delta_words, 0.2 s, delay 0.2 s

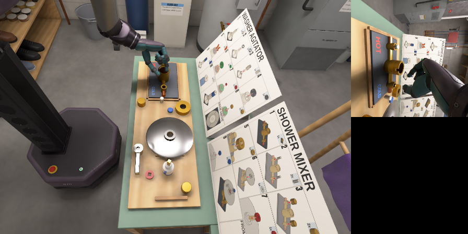R -2 563 565, 46 68 -57, 79 -3 61, 13, tips 15 27 124, 15 66 126, 7 43 74, -10 41 66, -21 39 59. Base. Camera 668, 7 84 53, 100 -9 0

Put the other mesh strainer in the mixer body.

R right 3 down 27 near 68 tipaway 3 cw 30 tipleft 3 open 1t500500500i500500500m500501499r500500499l500500500 B500500500
